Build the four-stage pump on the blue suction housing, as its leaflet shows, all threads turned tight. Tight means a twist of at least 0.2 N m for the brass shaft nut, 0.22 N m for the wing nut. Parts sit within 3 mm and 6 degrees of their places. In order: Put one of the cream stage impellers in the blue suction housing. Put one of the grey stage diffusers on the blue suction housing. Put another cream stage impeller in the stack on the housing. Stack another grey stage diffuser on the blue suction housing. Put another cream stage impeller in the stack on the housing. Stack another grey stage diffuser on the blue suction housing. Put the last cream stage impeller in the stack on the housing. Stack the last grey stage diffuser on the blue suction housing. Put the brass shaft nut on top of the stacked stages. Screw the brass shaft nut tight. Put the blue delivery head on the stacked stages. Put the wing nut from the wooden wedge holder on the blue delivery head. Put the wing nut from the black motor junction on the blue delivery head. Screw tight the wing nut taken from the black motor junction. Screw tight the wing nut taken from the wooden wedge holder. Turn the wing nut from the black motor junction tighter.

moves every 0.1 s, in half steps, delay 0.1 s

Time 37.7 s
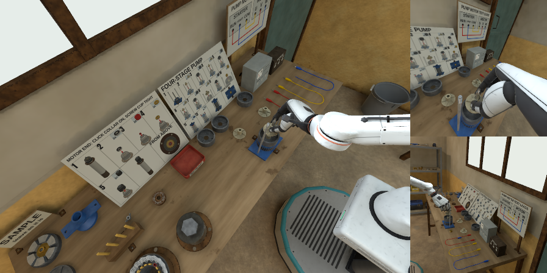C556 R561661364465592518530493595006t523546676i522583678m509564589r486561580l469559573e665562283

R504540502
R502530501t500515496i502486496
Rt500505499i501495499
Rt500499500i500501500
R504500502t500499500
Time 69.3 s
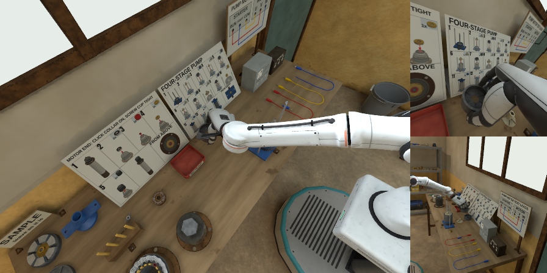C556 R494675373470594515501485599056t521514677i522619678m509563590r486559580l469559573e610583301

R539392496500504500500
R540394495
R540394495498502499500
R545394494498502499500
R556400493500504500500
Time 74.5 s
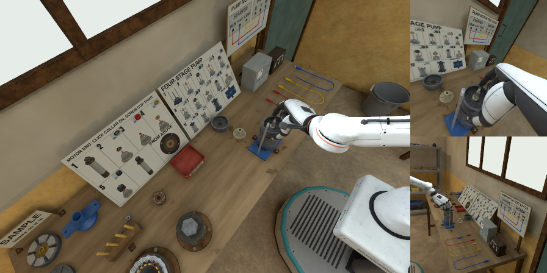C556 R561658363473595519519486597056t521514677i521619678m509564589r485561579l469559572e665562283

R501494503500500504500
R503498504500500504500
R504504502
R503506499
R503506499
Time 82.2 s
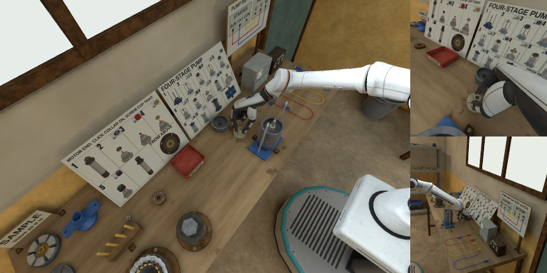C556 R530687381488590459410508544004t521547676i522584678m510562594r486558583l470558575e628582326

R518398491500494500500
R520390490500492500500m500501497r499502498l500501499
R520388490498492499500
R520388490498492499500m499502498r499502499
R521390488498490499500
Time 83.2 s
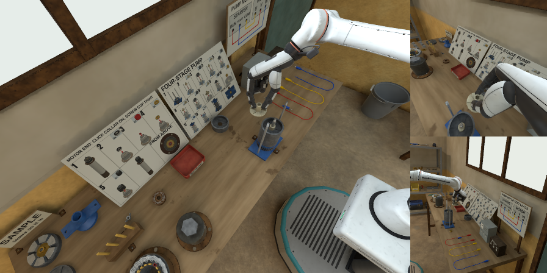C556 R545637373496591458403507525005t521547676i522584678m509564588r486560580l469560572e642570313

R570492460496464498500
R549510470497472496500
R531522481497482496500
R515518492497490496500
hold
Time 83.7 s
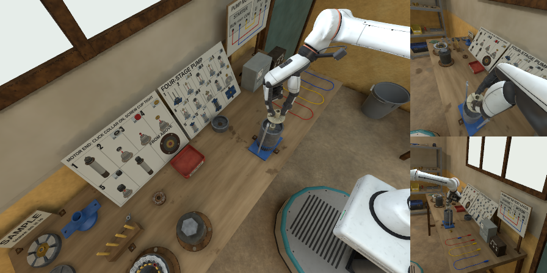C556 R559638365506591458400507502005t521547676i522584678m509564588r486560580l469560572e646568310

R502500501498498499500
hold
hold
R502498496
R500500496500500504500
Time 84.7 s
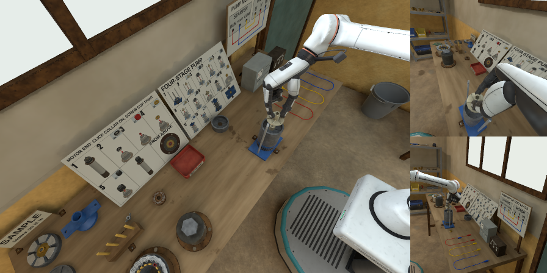C556 R559640364503590456400503500005t521547676i522584678m509564588r486560580l469560572e646568311

R501510498
R503510499
R503510499
R503510499
R501510498
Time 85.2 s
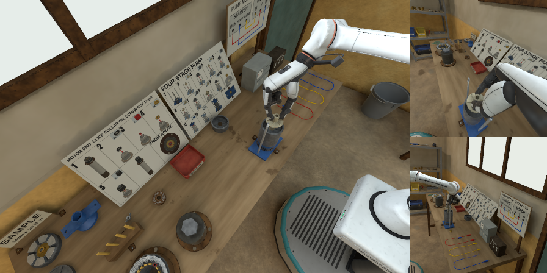C556 R559643364503590456400503500005t521547676i522584678m509564588r486560580l469560572e646569311

R501510498
R501508498
R503504499
hold
hold
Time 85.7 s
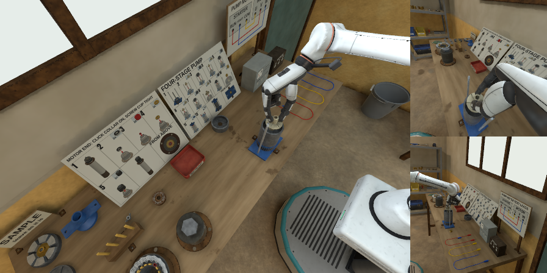C556 R559646364503590456400503500005t521547676i522584678m509564588r486560580l469560572e645569311

Rt503519494i503480493
R501500498
R501512498
R502524501
R502528501
R503524499t502515496i503485495
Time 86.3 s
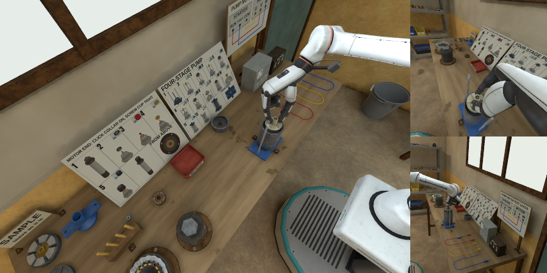C556 R559649364503590456400503500005t522547676i522584678m509564588r486560580l469560572e645569312

Rt500505499i501495499
Rt500499500i500501500
R501500498i499501500
R501498498t499498500i499502500
Rt500498500i500502500
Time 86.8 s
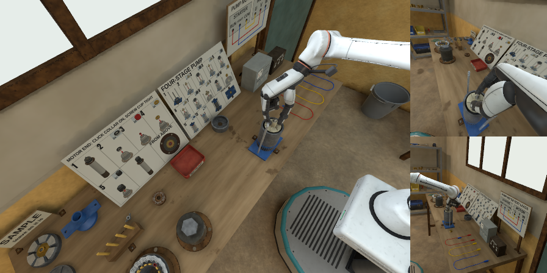C556 R559652364503590456400503500008t522545677i522585679m509564588r486560580l469560572e645569312

Rt500495500i499507500m500499502r500499502l500499502
Rt499492500i499509500m500500503r501496504l500500504
Rt499494500m500498510r500498508l500498505
Rt500498500m500499506r500499506l501497508
Rm500499510r500500504
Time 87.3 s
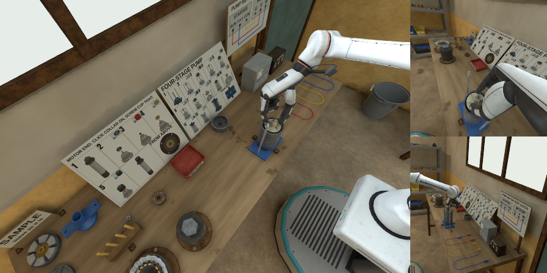C556 R559651364503590457400503500020t521538677i521595679m509563593r486557584l468559576e645569312

R503494499i500499499m500500507r500500503l501500503
R503474499m500500507r500500503l501500502
R502450501500502500500t500498500i500501500r500500503l501500502
R497428501502506501500t500492500i500507500m500500503r500500503
R492422503502510501500t500487500i500512500r500500503l500499502
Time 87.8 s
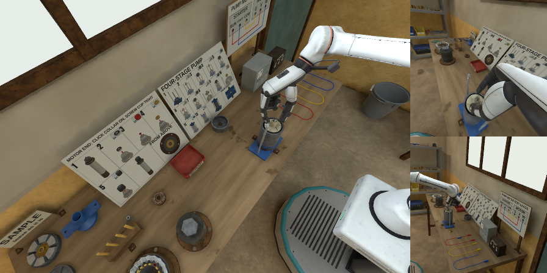C556 R559646364503590456400503500019t522538677i521596678m509561604r486557591l470556583e645569311

R481448507502520501500t500484500i500516500
R473478511504530502500t500483500i500517500
R469496514504536502500t500482500i500517500l501500500
R469498514505536503500t500482500i500517500
R466500515507536503500
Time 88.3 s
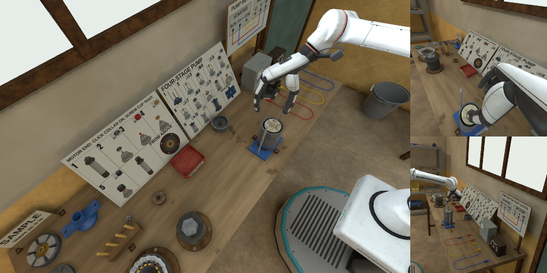C556 R552635367494591459402503522054t522515677i522619678m509561606r486557593l469555585e648567306

R467500513507536503500
R467500513505536503500
R467498513506536505500
R467498513506538505500
R468498512507538503500
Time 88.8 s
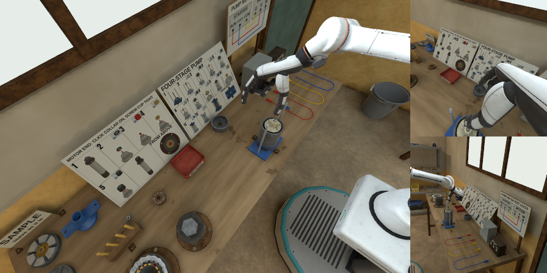C556 R542636372480592467415500552072t521503677i521630678m509561606r486557593l470555585e650565300

R468498512507536503500
R465500512507536503500
R467506513505536503500
R466510511506536501500
R469516510506534501500
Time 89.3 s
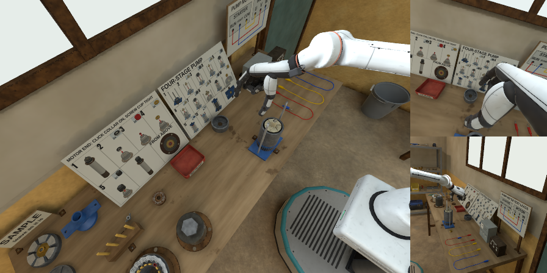C556 R533636376470593479437497578072t521502677i521630678m509561606r486557593l470555585e651564296

R470520508508532502500
R472528509506532501500
R472534509506532501500
R472542509504534500500
R471548506504534500500
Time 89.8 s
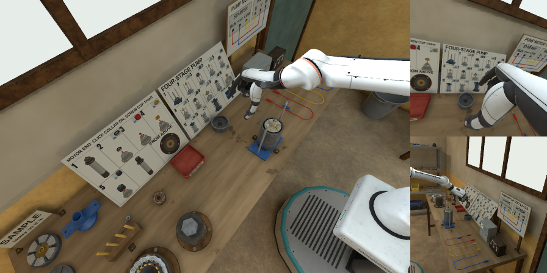C556 R525643380466594494464493593072t521503677i521630678m509561606r486557593l470555585e646565296

R471556506505534498500
R472562507505534498500
R472566507505536498500
R472570507506536496500
R474570508506536496500
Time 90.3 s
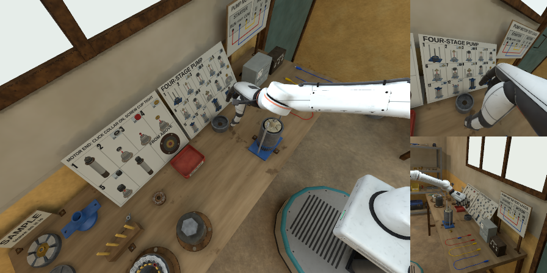C556 R517657384467594508495490599072t521503677i521630678m509561606r486557593l470555585e632570300

R474570508505534498500
R478560505505530498500
R485546504504522497500
R492528503503514499500
hold
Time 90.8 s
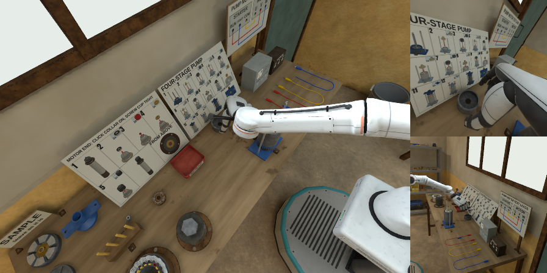C556 R511674386474594521523485596072t521502677i521630678m509561606r486557593l470555585e614580304

hold
hold
hold
hold
R504498502
hold
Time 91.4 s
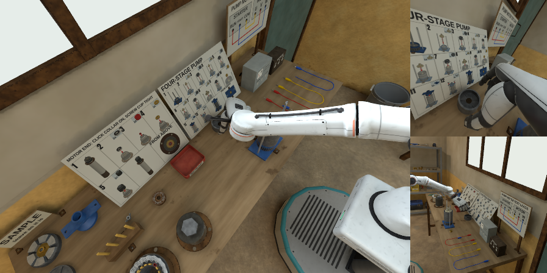C556 R510675386474594522526485595072t521502677i521630678m509561606r486557593l470555585e612582304

R502498501
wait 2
R495516515
R488534530
R487548532
R492546523499500502500t500502500i500498500
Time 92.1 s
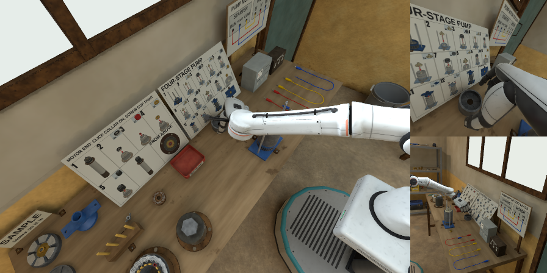C556 R509679390475594522526485595072t521503677i521630678m509561606r486557593l470555585e609584306

R497544512t500508500i500493500
R500542504t500512500i500489500
R502524501t500511500i500489500
Rt500510500i500496500
Rt500499500i500499500
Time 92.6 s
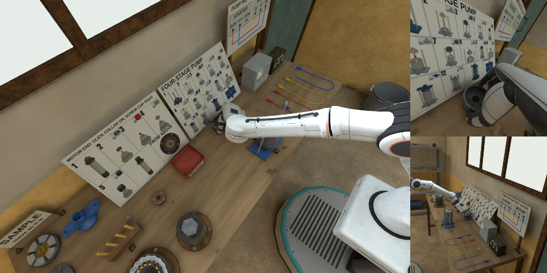C556 R507691393474594521526485596058t522513677i521622678m509561606r486557593l470555585e605590309

R501498498t501510500i501489500m500500497r500500498l500500498
Rt501522498i502476498m500499495r500500496l500500496
Rt502531496i503467496r500500496l501500496
Rm500500495r500500496l501501496
Rt501532496i502466496m500500495r500500496l501501496
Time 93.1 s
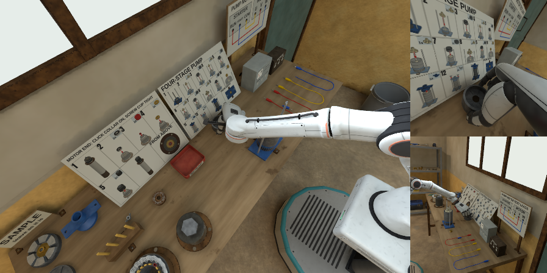C556 R507691393474594521526486596054t522515677i522620678m509561601r486557589l470556581e605590309

Rr500501496
Rm500500496r500501496l500501497
R503494499m500500496r500501496l500501497
R505472498
R508446497m500501496r499501497l500501497
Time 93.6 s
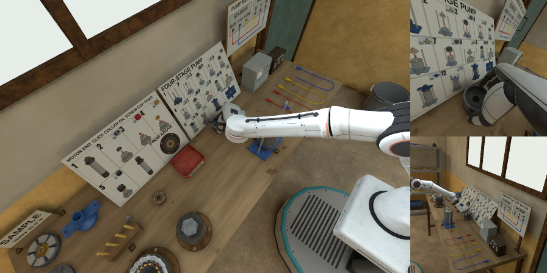C556 R507690393474594521526486596054t521515677i521620678m509561594r486558583l470557576e605590309

R517416492
R526400486t503533495r499502498l500501498
R532392484500498500500m500502498r500502498l500501498
R532392484
R531394486
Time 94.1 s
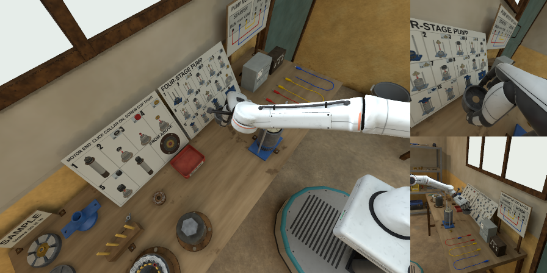C556 R512668390474594521525485596056t521514677i521619678m509563590r486560580l469559572e614580305

R531396486
R531394486
R534394483
R541402477500498500500
R552412474
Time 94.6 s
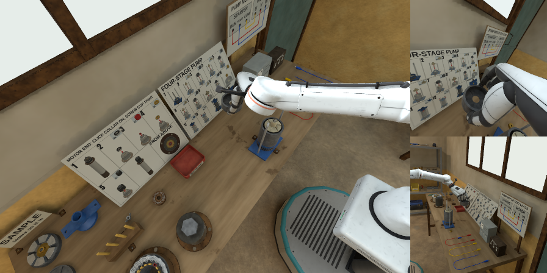C556 R520641385473594521525485596056t521514677i521619678m509564589r486560579l469559572e627572299

R570436464
R582462457498498499500
R591482452499496497500
R594492449
R593496448498498499500
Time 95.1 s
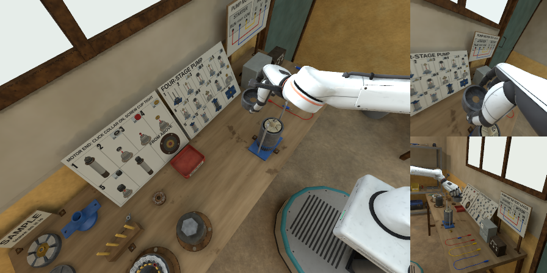C556 R540629374473594521522485596056t521514677i521619678m509564589r486560579l469559572e648564290

R589500451498496499500
R577520459
R556540469499498497500
R530554483
R511552496
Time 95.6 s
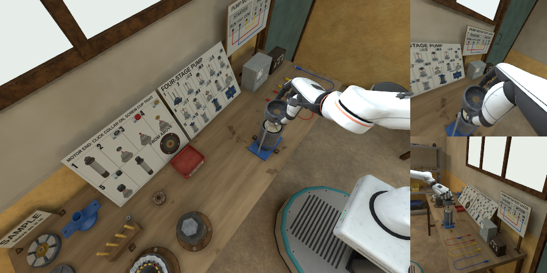C556 R560635363472594520519485597056t521514677i521619678m509564589r486560579l469559572e670563281

R502550501
R500542500498500499500
R502522501
hold
hold
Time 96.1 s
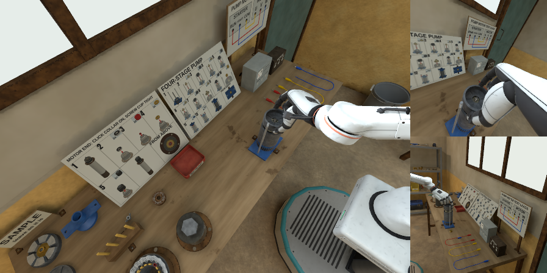C556 R560647363473594519519486597056t521514677i521619678m509564589r486560579l469559572e669562281

hold
R503496499
R504498497497500501500
R505502498
R504504500
R503506499
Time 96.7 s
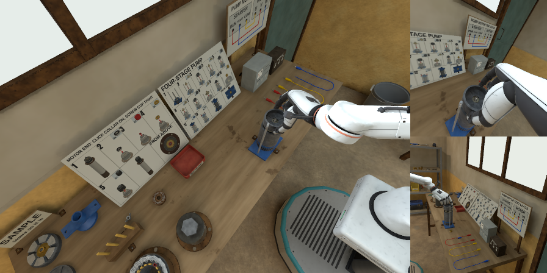C556 R560647363472594518519487597056t521514677i521619678m509564589r486560579l469559572e669562281

R501508498
R503510499
R502496501
hold
hold
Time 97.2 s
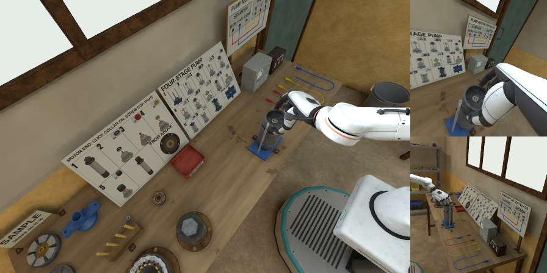C556 R561648363472594519519486597056t521515677i521619678m509564589r486560579l469559572e669562281

hold
hold
hold
Rt501533496i504467496r499501500
R503498499
R503500499
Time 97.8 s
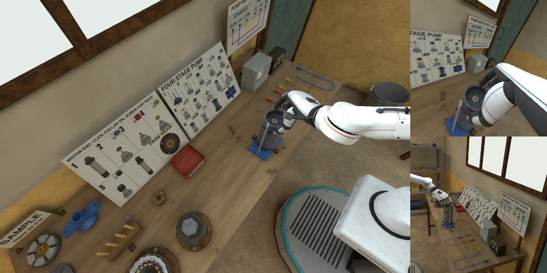C556 R560648363472594518519487597056t521515677i522620678m509564589r486561579l469559572e669562281

R501502498
hold
R503500499
R503502499
R503502499
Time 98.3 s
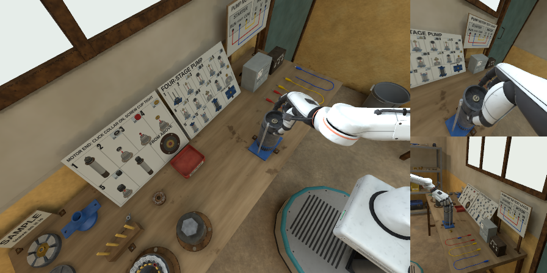C556 R560649363472594518519487597056t520515677i522620678m509564589r485561580l469559572e668562282

R503502499
R503500499t504533495
R503502499
R503502499
R503502499
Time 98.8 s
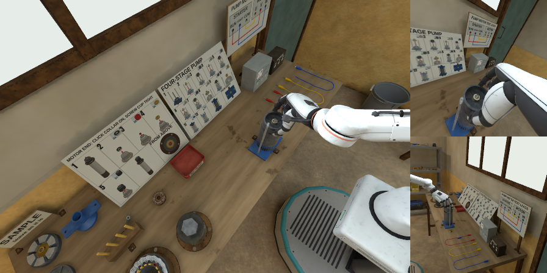C556 R560651363472594518519487597056t521515677i522620678m509564589r485561580l469559572e668562282

R503500499
R503500499
hold
R503500499
hold
hold
R503496499
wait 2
R501494498
hold
R500498500
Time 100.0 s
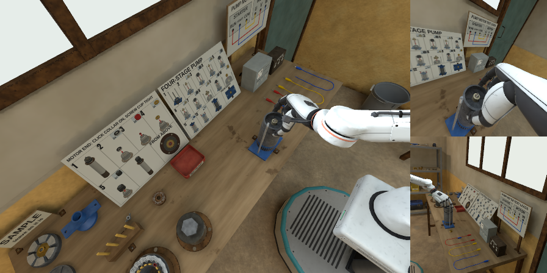C556 R560651363473594518519487597056t522515677i522620678m509564589r485561580l469559572e668562282

hold
R501500498
hold
R500498500
R500496500
R500498500
hold
R502500501
R502502501t504532496i502467496
hold
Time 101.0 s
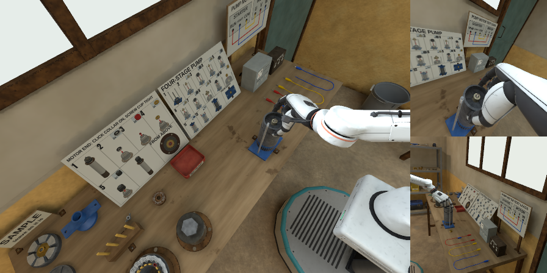C556 R560652363472594518519487597056t522515677i522620678m509564589r485561580l469559572e667562282

R502500501
R501498503
hold
hold
hold
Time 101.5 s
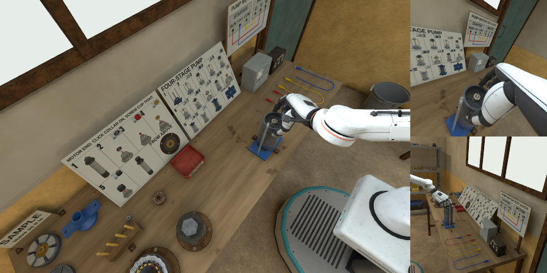C556 R560652363472594518519487597056t523514677i522619678m509564589r485561580l469559572e667562282

R503500499
R502500501t501533495
R504496502
R503494499
R503496499
R503500499
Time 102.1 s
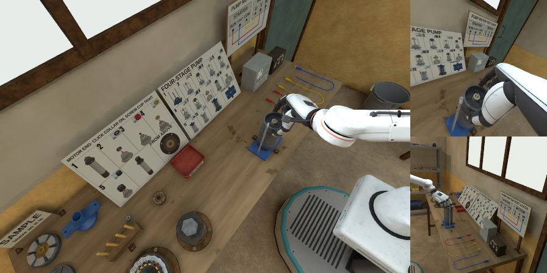C556 R561652363472594518519487597056t522515677i522620678m509564589r485561580l469559572e667562282

R503500499
R503500499
R503502499
R502502501
R502504501
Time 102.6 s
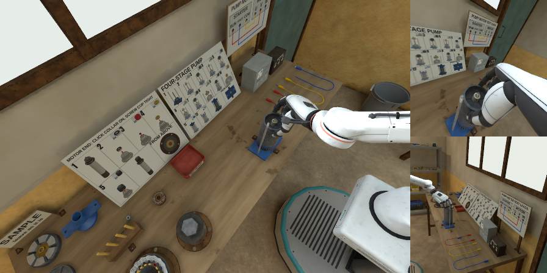C556 R561653363472594519519487597056t522515677i522620678m509564589r485561580l469559572e667562282

R503504499
R503504499500500500500
hold
R503502499
R502502501501500498500
hold
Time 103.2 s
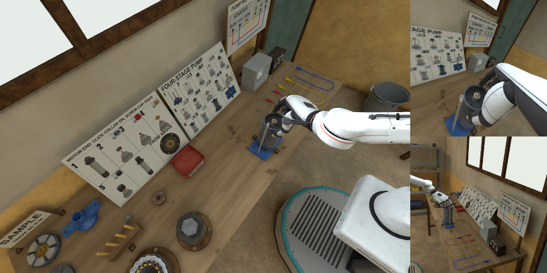C556 R561653363472594519519486597056t522515677i522620678m509564589r485561580l469559572e667562282

R503496499499500502500
hold
hold
hold
hold
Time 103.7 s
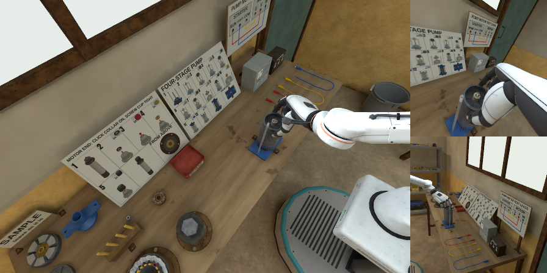C556 R561653363472594519519486597056t522514677i522620678m509564589r485561580l469559572e667562282

R502498501t501518499i501481499
R502496501t500502500i500498500
Rt500499500i500501500
R501494498t500499500i500502500
R503492499t500499500i500502500
R502490501t500498500i500502500
R502472501t500493500i500506500m500499505r500499502l500499502
R502450501t499503500i500498500m500498516r500496514l501496513
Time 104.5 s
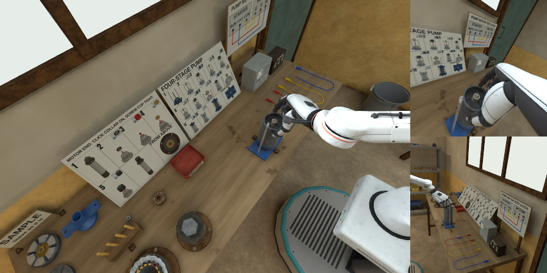C556 R561652363472594519519486597061t522511677i521623678m509564589r485561580l469559572e668562282

R505428503501494498500t499510500i500490500
R512424508500488496500r500498510
R519448516499478493500t500510500i500489500
R523482522499468493500t500509500i500488500
R524498524499466493500t500509500i500488500
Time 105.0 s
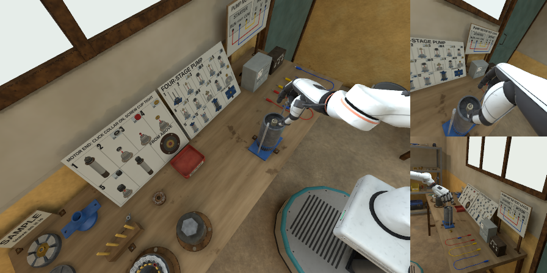C556 R563636365473595516509486599047t521520677i521614678m509562605r486557593l469555585e674563278

R527498523501466494500t500509500i500489500
R527498523501464494500t500508500i500494500
R527500523501464494500t500503500i500496500
R526500525502466492500
R525498523502468492500t501510498i501489498m500500498r500501498l501501498
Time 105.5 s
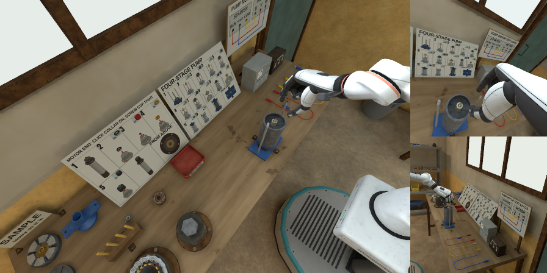C556 R569636370476597506475488596028t521532677i522600678m509562605r486557593l469555585e678564272

R525500523499468493500t500502500i499500500m500500501r500500501l501500500
R525502523499466493500i499502500r500500501
R524508524501466494500
R523516522502466492500
R521524521502466492500
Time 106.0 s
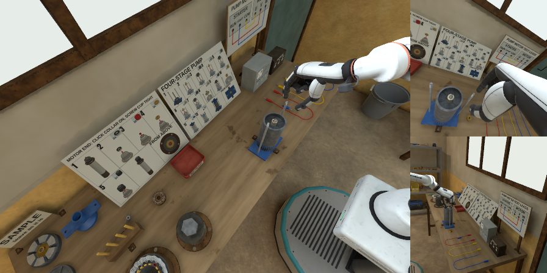C556 R575637376482598499445491583025t521534677i521599678m509562606r486557594l470555585e673564272

R521532521502464492500
R522542519503464493500
R520550518503464493500
R519558516503466493500
R518568517503464493500
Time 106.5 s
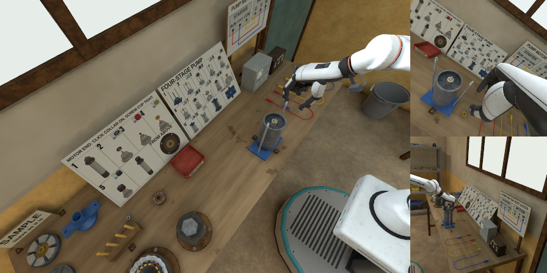C556 R581646381490599496420495560025t521534677i521599678m509562606r486557594l470555585e666562279

R517576515503464493500
R517582515504464495500
R517584515504466495500
R516582512505468494500
R513568510504472495500
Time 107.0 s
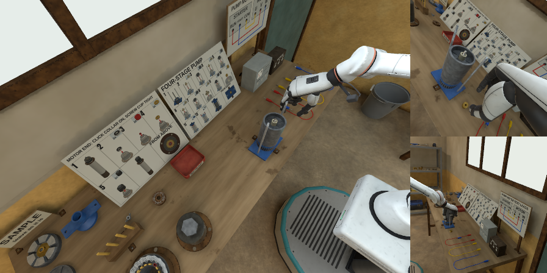C556 R586667385497600498404498529025t521534677i521599678m509562606r486557594l470555585e659563295

R510552507504478497500
R507528503504488497500
R504510500501496498500
hold
hold
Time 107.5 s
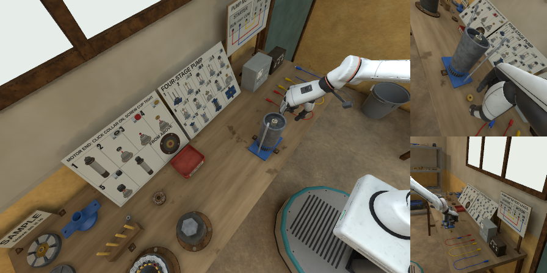C556 R588679387500600500401500513025t521534677i521599678m509562606r486557594l470555585e655565304

hold
R501498498
hold
R499498497
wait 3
R489516499
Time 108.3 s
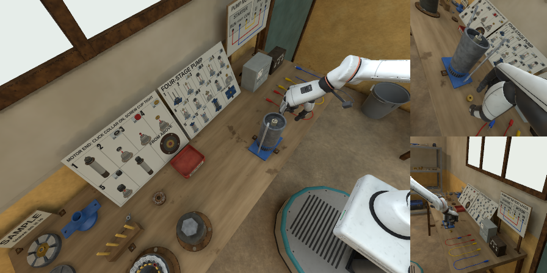C556 R588679387500600500401500513025t521534677i521599678m509562606r486557594l470555585e655565303

R478534501
R477546502
R484546501
R492544498501500503500
R496538498
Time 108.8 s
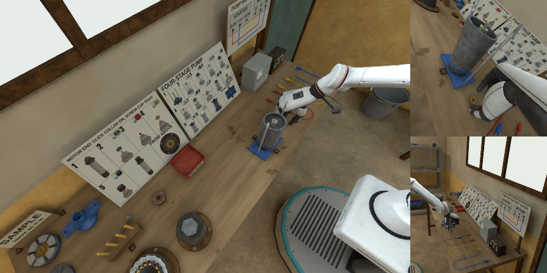C556 R583689387501600499401501513025t521534677i521599678m509562606r486557594l470555585e652567309

R500520500
hold
R503498499
hold
hold
